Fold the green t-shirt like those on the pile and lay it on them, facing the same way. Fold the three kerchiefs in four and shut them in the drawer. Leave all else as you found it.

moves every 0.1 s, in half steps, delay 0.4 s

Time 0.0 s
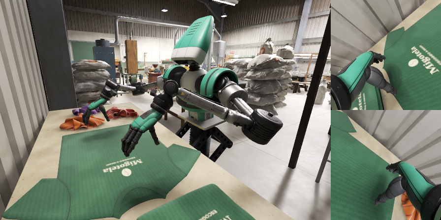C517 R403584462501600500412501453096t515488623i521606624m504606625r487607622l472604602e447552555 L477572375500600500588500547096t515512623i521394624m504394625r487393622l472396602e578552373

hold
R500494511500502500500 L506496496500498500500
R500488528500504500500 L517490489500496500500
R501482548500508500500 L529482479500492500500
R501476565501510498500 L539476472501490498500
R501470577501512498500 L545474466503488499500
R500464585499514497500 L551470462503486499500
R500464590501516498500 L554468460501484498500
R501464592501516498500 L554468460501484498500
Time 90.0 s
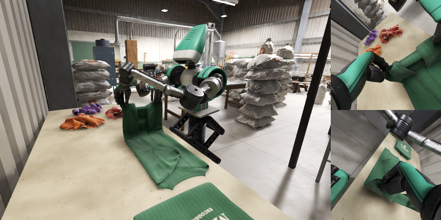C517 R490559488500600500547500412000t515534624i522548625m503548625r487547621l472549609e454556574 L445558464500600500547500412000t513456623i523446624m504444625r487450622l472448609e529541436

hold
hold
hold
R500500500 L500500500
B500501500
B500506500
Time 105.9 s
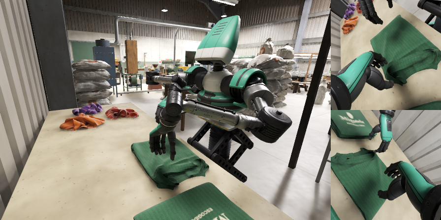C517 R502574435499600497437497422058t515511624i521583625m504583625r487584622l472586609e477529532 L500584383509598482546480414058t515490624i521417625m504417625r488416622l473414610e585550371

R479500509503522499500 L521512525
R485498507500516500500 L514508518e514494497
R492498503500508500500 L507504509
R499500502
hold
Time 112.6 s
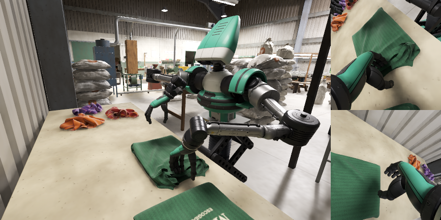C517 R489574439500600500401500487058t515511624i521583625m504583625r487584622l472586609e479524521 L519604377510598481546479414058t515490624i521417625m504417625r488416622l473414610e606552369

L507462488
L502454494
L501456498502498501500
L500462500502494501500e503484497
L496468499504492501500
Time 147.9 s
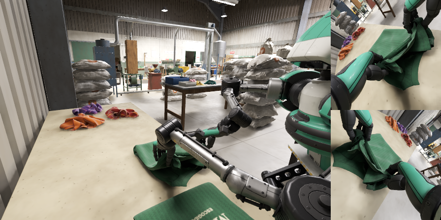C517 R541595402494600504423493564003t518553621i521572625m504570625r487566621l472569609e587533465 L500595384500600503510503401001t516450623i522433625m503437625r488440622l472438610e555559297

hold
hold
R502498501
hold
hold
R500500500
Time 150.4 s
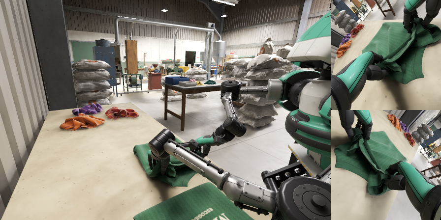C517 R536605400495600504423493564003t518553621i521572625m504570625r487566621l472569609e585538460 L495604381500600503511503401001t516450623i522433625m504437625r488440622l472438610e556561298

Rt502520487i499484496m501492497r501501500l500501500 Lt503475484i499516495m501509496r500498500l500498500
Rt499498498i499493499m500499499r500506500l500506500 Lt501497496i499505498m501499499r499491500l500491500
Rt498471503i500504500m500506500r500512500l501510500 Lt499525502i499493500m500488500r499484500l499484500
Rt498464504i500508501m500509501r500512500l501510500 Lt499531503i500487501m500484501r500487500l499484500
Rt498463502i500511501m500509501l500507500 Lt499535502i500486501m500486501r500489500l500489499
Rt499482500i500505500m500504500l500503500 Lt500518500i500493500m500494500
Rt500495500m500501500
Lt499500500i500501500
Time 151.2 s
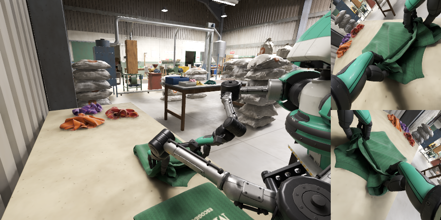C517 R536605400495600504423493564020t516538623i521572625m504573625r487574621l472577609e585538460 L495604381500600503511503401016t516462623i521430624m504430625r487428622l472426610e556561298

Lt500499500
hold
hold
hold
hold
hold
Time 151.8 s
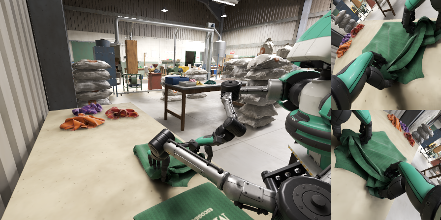C517 R536605400495600504423493564050t515514624i521579625m504579625r488579621l473582609e585538460 L495604381500600503511503401050t515486624i521421625m504421625r487420622l472418609e556561298

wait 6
R501492498 L503494499
R503480497 L503482497
R503466497 L501470496
R503456499 L501460496
R499448502499500497500 L500452500500498500500
R495442507497502497500 L495444507498496499500
R492440516497504497500e507470515 L491444514496496499500
R487442527497502497500e511468521 L486444520496494499500
R484448537497502497500e515474527 L482448525498494499500
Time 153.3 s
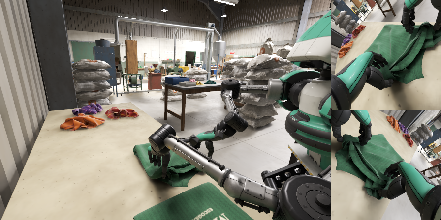C517 R537597399495600504423493564050t515514624i521579625m504579625r488579621l473582609e585534462 L496597380500600503511503401050t515486624i521421625m504421625r487420622l472418609e555558297

R481454540497502497500e515480527 L480452529497496501500
R481462538498502495500e514484525 L480460529497496501500
R483470532497502497500e512488519 L483468523
R490480522 L488478515500498500500
R496490509 L495492507
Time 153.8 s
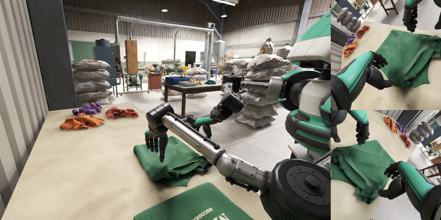C517 R534582406498600501425498566050t515514625i521579625m504579625r488579621l473582609e588527468 L492583385500600501516501401050t515486624i521421625m504421625r487420622l472418609e550552304

hold
hold
hold
B501499500
B506495501
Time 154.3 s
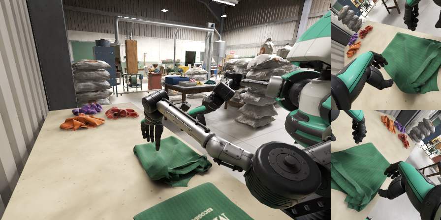C517 R531576412500600499425500567050t515514625i521579625m504579625r488579621l473582609e590525471 L489577390500600500517500402050t515486624i521421625m504421625r487420622l472418609e548550309

B512490502
B518484502
B524480502
B529476504
B532473504
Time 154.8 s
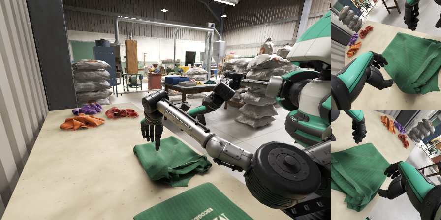C517 R530576413499600500425500567050t515514625i521579625m504579625r488579621l473582609e588525473 L488576390500600501518501402050t515486624i521421625m504421625r487420622l472418609e546550311

B534471504
B535470504
B535470505
B534471505
B531473504
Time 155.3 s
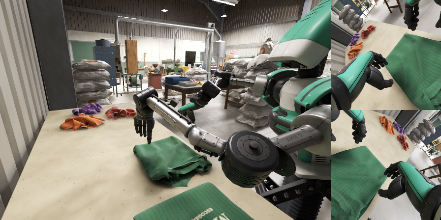C517 R519577428500600500425500566050t515514625i521579625m504579625r488579621l473582609e576525490 L477577406500600500519500402050t515486624i521421625m504421625r487420622l472418609e536550328

B528476503
B523480503
B517485502
B511490501
L504496495
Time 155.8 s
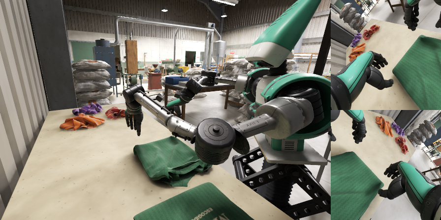C517 R506577447500600500424500564050t515514624i521579625m504579625r488579621l473582609e563525509 L465577424500600500520500402050t515486624i521421625m504421625r487420622l472418609e525550346

hold
hold
hold
hold
hold
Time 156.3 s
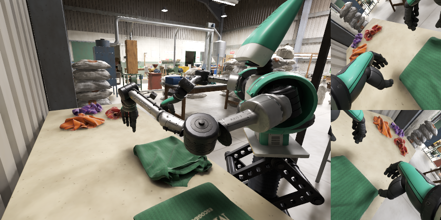C517 R501577454500600499423500564050t515514625i521579625m504579625r488579621l473582609e559525515 L460577430500600500521500402050t515486624i521421625m504421625r487420622l472418609e522550351

R500500500
hold
hold
hold
R502510501t500499500i500501500m500501500r500501500l500501500 L504510500498498499500t500501500i500499500m500499500r500499500l501499500
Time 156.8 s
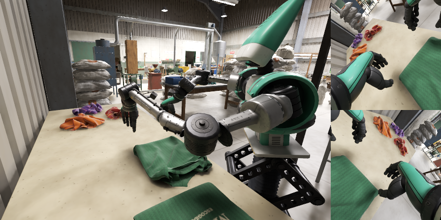C517 R501577454500600500423500564050t515514625i521579625m504579625r488579621l473582609e559525515 L460577430500600500521500402050t515486624i521421625m504421625r487420622l472418609e522550351

R506520502499500497500 L511520500498496499500
R508530501 L516530497498492499500
R510538502497502497500 L518538498496490499500
R512546502497502497500 L520546497494490498500
R511550504497502497500 L522550498494490498500
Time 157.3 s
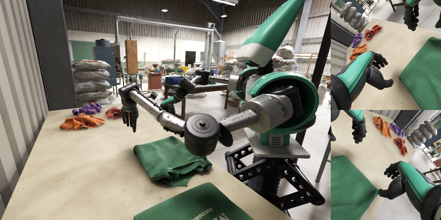C517 R502578454500600500423500564051t515514625i521580625m504580625r488580621l472582609e559526515 L461578430500600499522499402050t515486624i521421625m504420625r487420622l472417609e522551350

R511548504497502497500 L522546498496490500500
R512542502497500497500e504514506 L520540497496490500500
R510534502497500497500 L518532498496492499500
R508524501 L513524501
R504514501 L506514500500498500500
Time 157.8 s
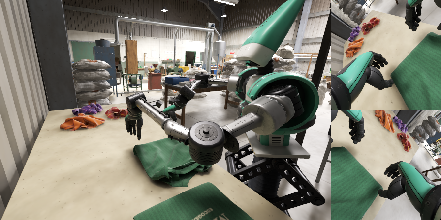C517 R504590454503600497424504565052t515513625i521580625m504580625r487580621l472583609e559533516 L466590429502600496531495405051t515486624i521420625m504420625r487419622l473417609e526556346

L501504498500498500500
hold
L500498500
hold
hold
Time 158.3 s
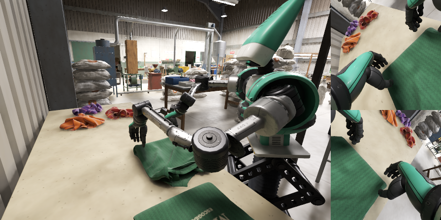C517 R506597455505600495424507565052t515513625i521580625m504580625r487580621l472583609e560535517 L469597429502600494536493407051t515486624i521420625m504420625r487419622l473417609e527558344

R500506500 L500506500
R500512500 L499512502
R500520500 L499518502
R498524499 L499522504
R498530499 L499528504
R497532501 L496530505
R499530502 L497528503
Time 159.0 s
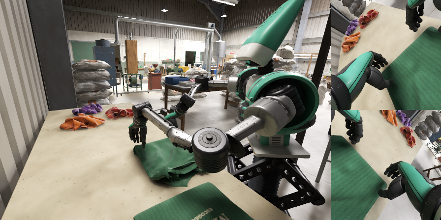C517 R506599455505600495424507565052t515513625i521580625m504580625r487580621l472583609e560536517 L469598429502600494536493407051t515486624i521420625m504420625r487419622l473417609e527558344

R499526502 L497524503
R500522500 L499520502
R500516500 L499516502
R500510500e497498497
L500510500
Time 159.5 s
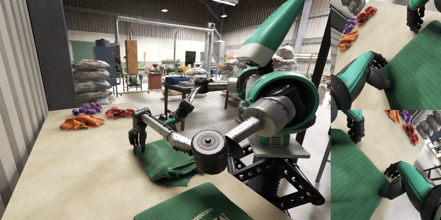C517 R506606455505600495424507565052t515513625i521580625m504580625r487580621l472583609e560540516 L468605430503600494536493407051t515487624i521420625m504420625r487419622l473417609e528561346

R499510502
Lt501498500
Rt500503500i500497500m500497500r500497500l500498500 Lt501496500i500503500m500503500r500503500l500504500
R499510502t500505500i500495500m500495500r500495500l500496500 L499508502t501494500i500505500m500505500r500505500l500506500
R497510503m500495500l500496500 L497508503r500505500l500506500
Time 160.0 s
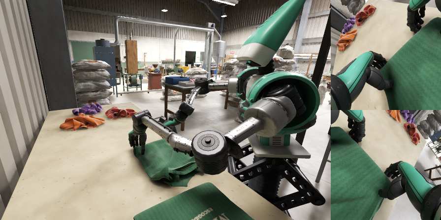C517 R506608454505600495424507565052t515513624i521580625m504580625r487580621l472583609e560540516 L468608430502600493536493407053t514488624i521420625m504420625r487419622l473417609e528562347

R496508505i500496500m500495500r500495500l500496500 L496508505i500505500m500505500r500506500l500506500
R495508507t501500500i500496500m500495500r500495500l500496500 L498508506t500499500i500505500m500505500r500506500l500506500
R495508507i500496500m500495500r500495500l500496500 L498508506m500505500r500506500l500506500
R495508507i500496500m500495500r500496500l500496500 L498508506i500504500m500505500r500506500l500505500
R495508507i500496500m500495500r500496500l500496500 L496508505i500504500m500505500r500506500l500505500
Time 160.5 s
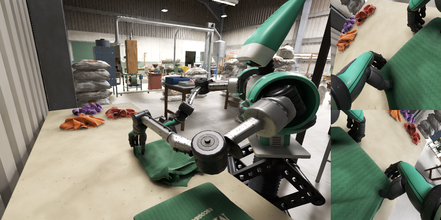C517 R505608454505600494424508565048t514513624i521576625m504575625r488576621l472579609e560540516 L468607430502600493536493407048t515488624i521425625m504425625r487424622l473423609e527562347

R493508506t501503500i500496500m500495500r500496500l500495500 L496508505t501497500i500504500m500505500r500506500l500504500
R493508506i500496500m500495500r500496500l500495500 L496506505i500504500m500505500r500506500l500504500
R495508507t500504500i500496500m500495500r500496500l500495500 L497506507i500505500m500505500r500506500l500504500
R495506507i500496500m500495500r500496500l500495500 L497506507m500505500r500506500l500504500
R493506506i500496500m500495500r500496500l500495500 L497506507i500505500m500505500r500506500l500504500
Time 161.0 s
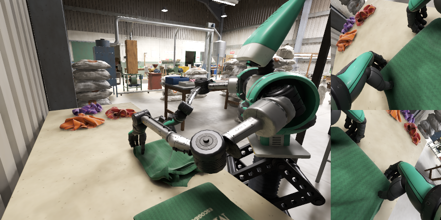C517 R505609456505600495424508565045t515508624i521569625m504567625r488569621l472572609e560540516 L467608432502600493536493407045t514492624i521431625m504433625r487434622l473432609e527562349

R493506506i500496501m500495500r500496500l500494500 L496506505i500505500m500505500r500506500l500504500
R495506507i500496501m500495500r500496500l500494500 L496506505i500505500m500505500r500506499l500504500
R495506509i500495500m500495500r500496500l500494500 L498506506i500505500m500505500r500506499l500504500
Ri500493500m500495500r500496500l500494500 L497506507i500505500m500505500r500506500l500504500
R495506507i500493500m500494500r500496500l501494500 L495506507i500506500m500505500r500505500l500504500
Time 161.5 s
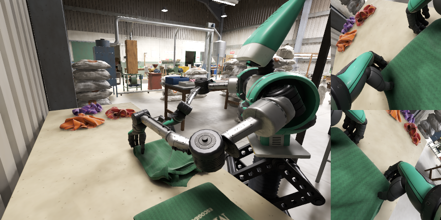C517 R503609456505600495424508565041t514506624i521563625m504560625r488562621l472564609e560540516 L467608433502600493536493407040t514494624i521438625m504440625r487443622l473438609e527562350

R493506506i500493500m500494500r500495500l501494500 L496506505i500506500m500505500l500504500
Ri500492499m500494500r500495500l500494500 L499506504i500506500m500506500l500504500
Rt501509500m500498499r500495500l500495500 Li500507499m500505500l500504500
Rt502525498i499490496m500496497r500493500 Lt501483500m500503499l500505500
Rt503540493i498485493m501492496 Lt502467496i499513495m501506496
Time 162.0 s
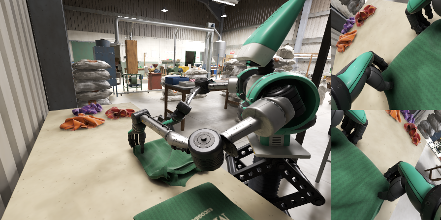C517 R502609457505600495424508565033t514506624i521555626m504552626r488556621l472555610e560540517 L466608434502600493536493407032t515494624i521445626m504448626r487452622l473444609e526562351

Rt505549486i498481490m501489495 Lt504452488i498518491m501510494
Rt504541486 Lt505452484i497519489m501511494
Rt503538485 Lt504459485
Rt503539485
Lt504461484
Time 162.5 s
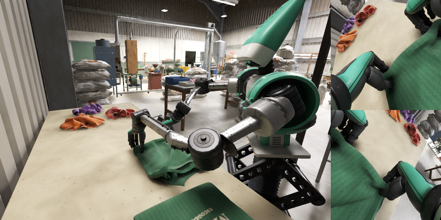C517 R502608457505600495424508565007t515522624i521542623m504545624r487547622l472549610e560540517 L466607434502600493536493407012t515482624i521456623m505454624r487453622l472451609e526562351

Rt503539484i498483490 Lt505461484
Rt503539484 Lt505461484
hold
hold
R499500504 L497502501e499494497
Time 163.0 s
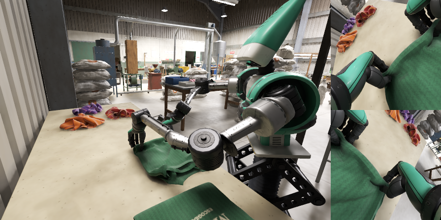C517 R502608457505600495424507565005t517526624i521545624m506545625r487547622l472549610e560540517 L466607434502600493536493407005t515475623i521454624m504455624r487453622l472451609e526562351

R499490504 L497492501
R499478502 L500480500
R501468498 L501468498
R502458494 L501458496
R504456495 L504454495
R505456493e498476499 L505454493
R505456493e498474499 L505456493
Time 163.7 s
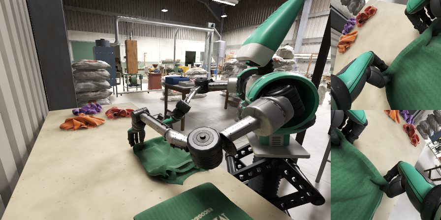C517 R502605458505600495424507565004t517527624i521546624m506545625r487547622l472549610e560538517 L466604435503600493536493407004t515473623i521454624m504455624r487453622l472451609e525560350

R508458490 L506458489
R511458487 L509460486
R513458483 L512458485
R513460482 L513458483
R515464482 L512462481
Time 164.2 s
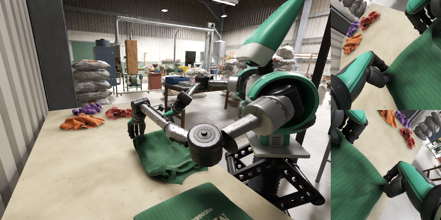C517 R503593456505600495424507565004t517527624i521546624m506545625r487547622l472549610e560533517 L467592433502600494536494407004t515473623i521454624m504455625r487453622l472451609e525556348

R515468484 L513468483
R511474487 L510476485
R508482490 L509482488
R505490493 L505490493
hold
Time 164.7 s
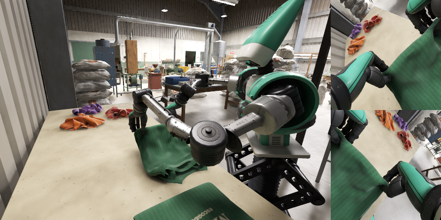C517 R506584452505600496424507565004t517527624i521546624m506545625r487547622l472549610e559529516 L470583429502600494536494407004t515473623i521454624m504455625r487453622l472451609e525553344

hold
hold
hold
hold
hold
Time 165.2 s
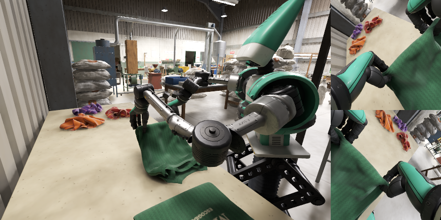C517 R508580450505600496424507565004t517527624i521546624m506545625r487547622l472549610e558528514 L472579426502600494536493407004t515473623i521454624m504455625r487453622l472451609e526552342

R507490492502500501500e498486495 L505488491502500501500
R513478483503500503500e495466485 L513478483503498503500
R517466477506498507500e495450479 L519468473507498505500
R521460472508498507500e495442473 L522460465509498505500
R522452470508498507500e499432468 L523454462511498506500e525482450
R521448472511496506500e505426464 L523450462511498506500e528478449
R518446475510496508500e510426463 L520446465511498506500
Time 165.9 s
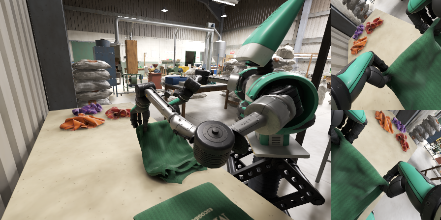C517 R510576447502600498424503565004t517527624i521546624m506545625r487547622l472549610e558522512 L474575423500600497537497407004t515473623i521454624m504455625r487453622l472451609e528551337

R514446480510498508500i497480489e513434466 L518446470511496506500
R512446485510498508500e514448475 L515446478512496507500
R509446488510496508500e517450477 L511446483511498506500
R505446493510494508500e523448483 L506448489511496506500
R499444497510494508500m500490494e522456487 L500444494510494508500
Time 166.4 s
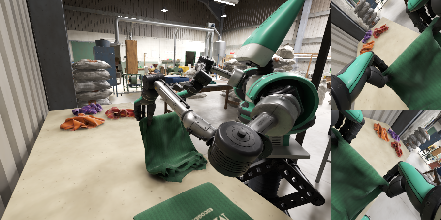C517 R514562440495600507423491563004t517528624i521547624m506546625r487547622l472549610e559503503 L479561414494600507539509408003t515473623i521453624m504455625r487453622l472451609e535546324

R493444502510492508500e519470496 L497444497510492508500
R487442506508492507500e518476503 L492444499510490508500
R481442510507490509500 L487444499508490507500t505463484
R476442512509490510500 L485442501508490507500
R471444515509490510500 L483444500510490508500
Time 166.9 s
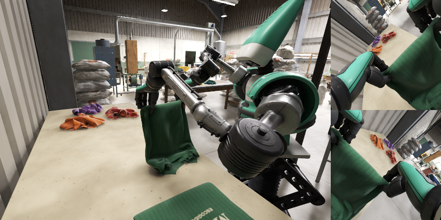C517 R515547439486598516420479557004t517528623i521547625m503546625r487547622l472549610e564491498 L480546411486598516542521412003t515472623i521453624m504454625r487453622l472451609e539542320

R470444517510490508500 L484444498509490510500
R471446515510490508500 L483444500509490510500
R469448514507490509500e517484506 L483448500507490509500
R468450516507488509500 L482452502507488509500
R469450518507488509500 L483452504507488509500
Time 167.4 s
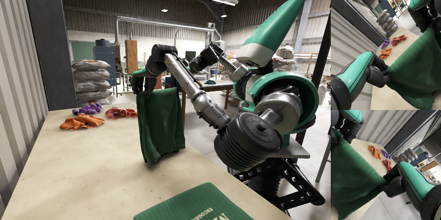C517 R508533442478595522418470548003t517528623i521547625m503546625r487547622l472549610e568487500 L476533411478595522548530418003t515472623i521453625m504454625r487453622l472451609e537540322

R469454518507488511500 L483454506507488509500
R465454519507488511500 L479454505507486509500
R462456520505486508500 L478456507505486508500
R462458520505486508500 L478458507505486510500t505464484
R464464521505488508500 L479462509505488510500
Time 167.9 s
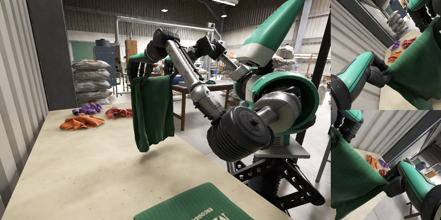C517 R498518447467591526416459536003t517529623i521547625m503546625r487547622l472549610e573484503 L470517412467590526554541426003t515472623i521453625m504454625r487453622l472451609e533537326

R467468520505490508500 L482466508505490508500
R473476515503492508500 L485474507506492507500
R479482511502494505500 L488482504504492506500
R489490507501496503500 L495490502
R497496501501498503500
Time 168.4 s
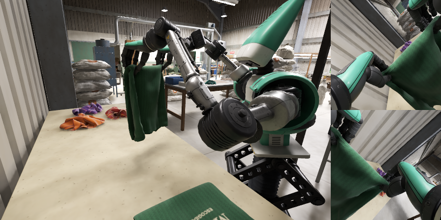C517 R488508452458587527416452525003t518529623i522548625m503546625r487547622l472549610e574484506 L465507414457587526558548434003t514472623i521453625m504453625r487453622l472451609e530534330

L501498498
hold
hold
hold
hold
